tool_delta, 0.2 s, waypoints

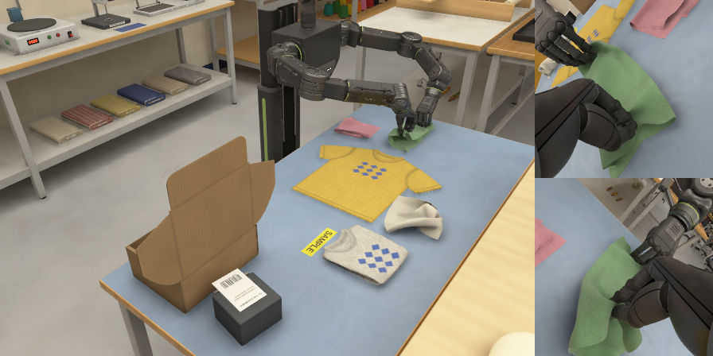R 472 831 1575, 0 100 0, 64 0 77, 0, tips 11 31 104, 21 38 104, 4 41 106, -11 38 103, -23 40 92. L 580 871 1695, 0 100 0, 65 0 76, 0, tips 12 -34 102, 18 -38 104, 4 -38 104, -11 -38 102, -23 -40 92. Base. Camera 882, -2 55 84, 100 4 0

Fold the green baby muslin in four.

R501502498500499500500t504518493i496492497m500493496r500501499l500500500 L500507490t502488495i498508496m500502499r500500500l500499500 B500500500
